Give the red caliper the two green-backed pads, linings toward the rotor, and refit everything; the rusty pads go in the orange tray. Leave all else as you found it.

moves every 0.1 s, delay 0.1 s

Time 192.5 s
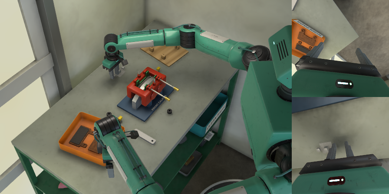C549 R461844590501600500443501418029e554779592 L470807437500600500504500400110e523765361

R504499511
R506499523500499500500
R506499528
R506499526500499500500
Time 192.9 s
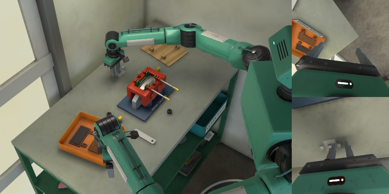C549 R463844598501600500444501417029e555778593 L470807437500600500504500400110e523765361

R504498515
R502498504
R501498499
hold
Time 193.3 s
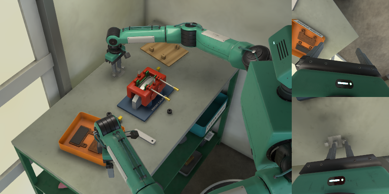C549 R464844603501600500444501417029e556778593 L470807437500600500504500400110e523765361

hold
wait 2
R504498511
R506498521500501500500
R505498516
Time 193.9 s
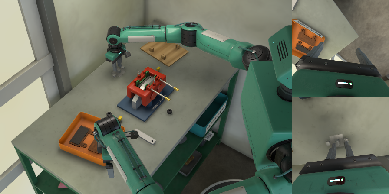C549 R465844607501600500444501417029e556778594 L470807437500600500504500400110e523765361

hold
hold
hold
hold
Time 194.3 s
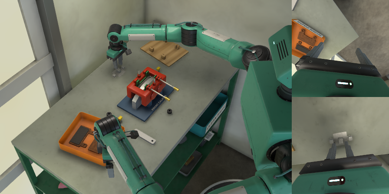C549 R465844609501600500443501418029e556778594 L470807437500600500504500400110e523765361

hold
hold
R501504498
R501510498500499500500
R501515498
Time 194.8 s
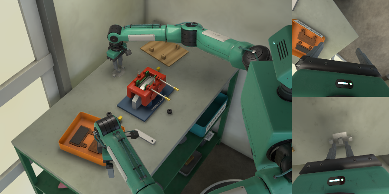C549 R465846608501600500444501417029e556779593 L470807437500600500504500400110e523765361

R502515499
R501512498
R501507499
R502503499
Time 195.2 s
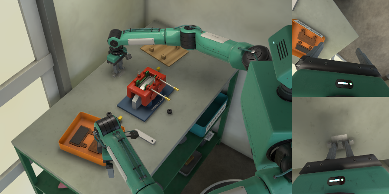C549 R465852608501600500444501417029e555781592 L470807437500600500504500400110e523765361

hold
hold
R501498499500500501471
hold
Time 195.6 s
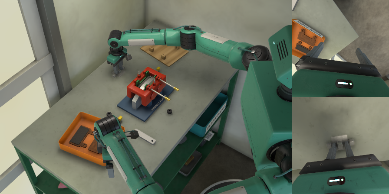C549 R465853608501600500444500417016e555781592 L470807437500600500504500400110e523765361

hold
hold
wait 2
R501489499e496493500
R502477499
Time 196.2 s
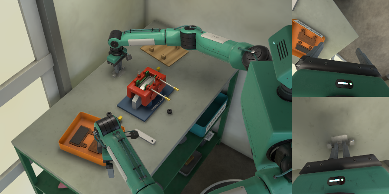C549 R465851608501600500444500417014e555780593 L470807437500600500504500400110e523765361

R504462496
R507452492
R512449486
R516450481
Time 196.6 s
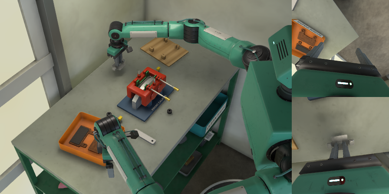C549 R468833605500600500444500417014e561773598 L470807437500600500504500400110e523765361

R518452479
R518453478
R521460476
R524467472e513488509
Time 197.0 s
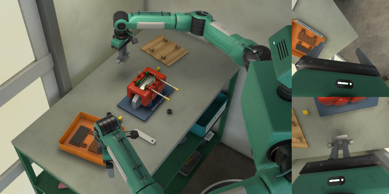C549 R475814596500600500444501417014e568768604 L470807437500600500504500400110e523765361

R528478466
R532487462
R534495459
R535498458499501499500
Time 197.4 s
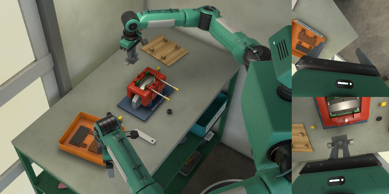C549 R487807583500600501444501417014e574765607 L470807437500600500504500400110e523765361

R536500458
R535501459
R525505469
R514509481499501500500
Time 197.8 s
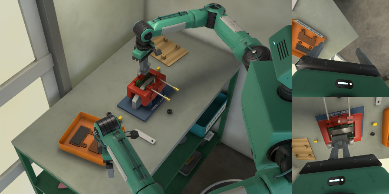C549 R502808565501600501444501417014e581764610 L470807437500600500504500400110e523765361

R506508492
R503503498
hold
hold
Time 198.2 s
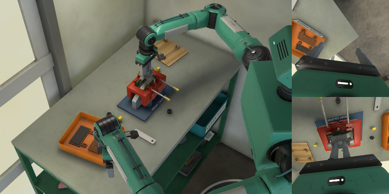C549 R503811563501600500443500418014e582764611 L470807437500600500504500400110e523765361

hold
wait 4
R501503498
R501509498
R501516498501500500500
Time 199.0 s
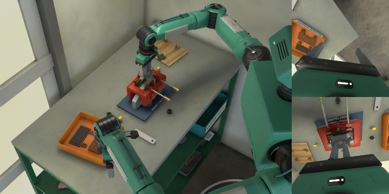C549 R503811563501600500443500418014e582764611 L470807437500600500504500400110e523765361

R502519498
R502517498
R501511498
R501506499
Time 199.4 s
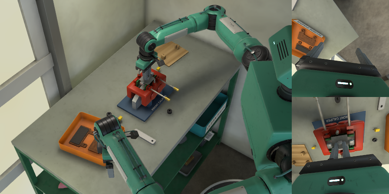C549 R504819562501600500443501418014e582766610 L470807437500600500504500400110e523765361

R500502499
R500501500
R500501500
R500501500
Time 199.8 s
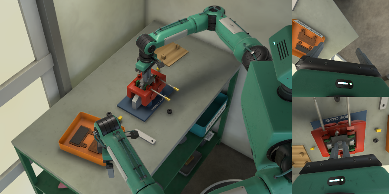C549 R503821562501600500443501418014e582767610 L470807437500600500504500400110e523765361

hold
R502500498
R503500498
R502501499
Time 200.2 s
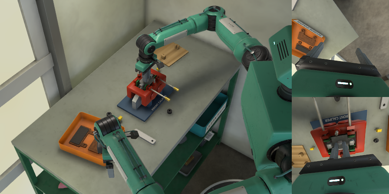C549 R503822562501600500443501418014e582767610 L470807437500600500504500400110e523765361

R501501500
hold
R501500499
hold
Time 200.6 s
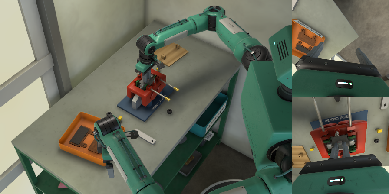C549 R503823562501600500443501418014e582767610 L470807437500600500504500400110e523765361

hold
R501500499
R501502499
R501502499
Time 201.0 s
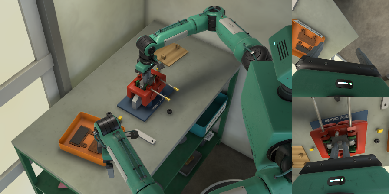C549 R503824562501600500443501418014e582767610 L470807437500600500504500400110e523765361

hold
hold
R501499499500500500514
hold
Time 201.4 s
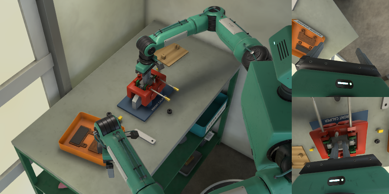C549 R503824562501600500443501418028e582767610 L470807437500600500504500400110e523765361

hold
R501499499
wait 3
R501487499
R502476498e497493500
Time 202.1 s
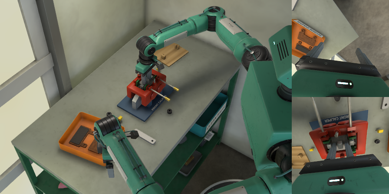C549 R503824562501600500443501418028e582767610 L470807437500600500504500400110e523765361

R504474495
R508476491
R515478484501500501500
R522480476
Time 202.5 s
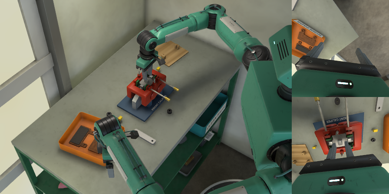C549 R505814560501600500443501418028e582764610 L470807437500600500504500400110e523764361

R527487469502500502500
R529495466502500503500
R529501466502500503500
R528503468501500502500
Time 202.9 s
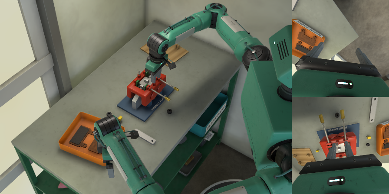C549 R517809547497600504443501418028e582764611 L470807437500600500504500400110e523764361

R525504472
R522506476500499500500
R516513481
R511518487500500500500
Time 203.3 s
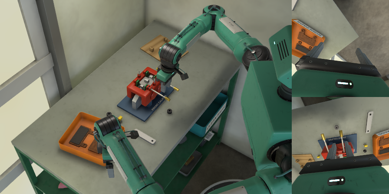C549 R526811536495600505443501418028e581766610 L470807437500600500504500400110e523764361

R506517494
R502514498
R501507499
R501502499
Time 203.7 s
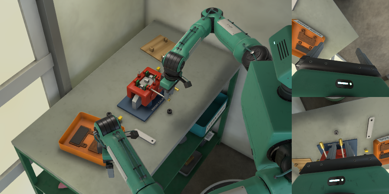C549 R528819533495600505443501418028e580769609 L470807437500600500504500400110e523764361

hold
hold
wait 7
R501505499
R501511499
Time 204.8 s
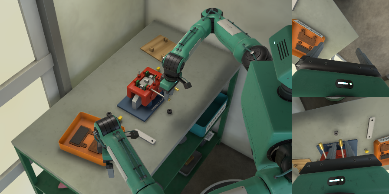C549 R528820533495600505443501418028e580769609 L470807437500600500504500400110e523764361

R501513498
R501512498e498502499
R501507499
hold
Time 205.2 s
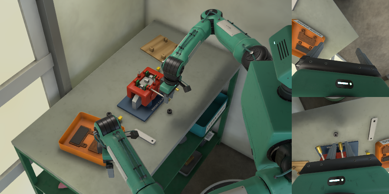C549 R528826533496600504443501418028e580770609 L470807437500600500504500400110e523764361

hold
R501498499500500500472
hold
R501499499
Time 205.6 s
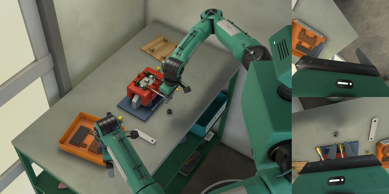C549 R528826533496600504443501418012e580770609 L470807437500600500504500400110e523764361

hold
hold
hold
R501497499499500498500
R501494500497500496500
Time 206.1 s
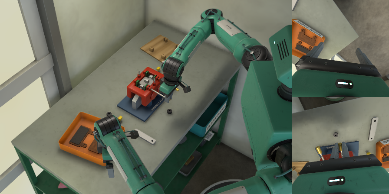C549 R528825533496600504443501418011e580770609 L470807437500600500504500400110e523764361

R498494501497499496500
R495496504498500497500
R492498506
R489498508
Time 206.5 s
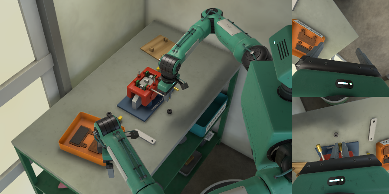C549 R527824534501600501443501418011e580769609 L470807437500600500504500400110e523764361

R486498509
R484499510
R485499510
R487498509
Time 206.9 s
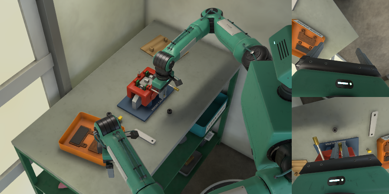C549 R520824539502600500443501418011e580769609 L470807437500600500504500400110e523764361

R488498508
R490499507
R492499506
R492498505
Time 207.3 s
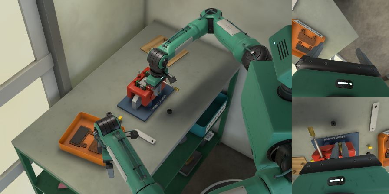C549 R515824543502600500443501418011e579769609 L470807437500600500504500400110e523764361

R493498504
R495499503
R498499501
hold
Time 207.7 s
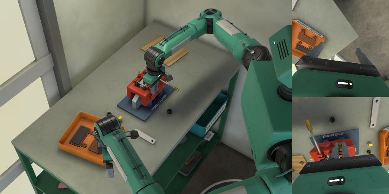C549 R512824545502600500443501418011e578770608 L470807437500600500504500400110e523764361

hold
hold
hold
R500499500500500501517
hold
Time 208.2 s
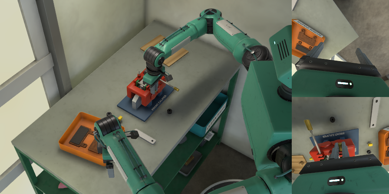C549 R512824545502600500443501418011e578770608 L470807437500600500504500400110e523764361

R500499500
hold
hold
hold
R501488499
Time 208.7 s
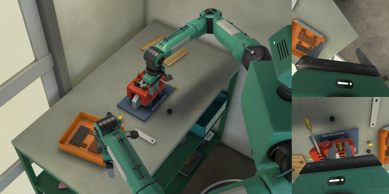C549 R512824545501600500443501418028e579769608 L470807437500600500504500400110e523764361

R503477499
R511476500
R521481502501500500500
R533485504502500502500
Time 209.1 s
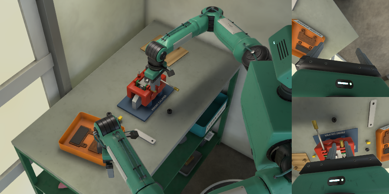C549 R515816545501600500443501418028e580767609 L470807437500600500504500400110e523764361

R542488506503500504500
R544493506503500504500
R540499505502500503500
R531507504
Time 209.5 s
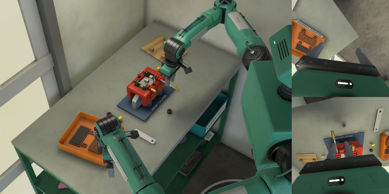C549 R532812548496600504443501418028e594759614 L470807437500600500504500400110e523764361

R521513502
R511516500
R503515500
R501509499
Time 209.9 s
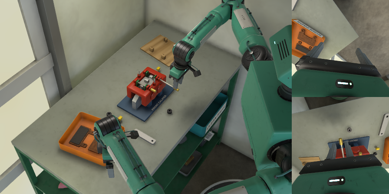C549 R539818549495600505443501418028e603754616 L470807437500600500504500400110e523764361

R501502499
hold
hold
hold
hold
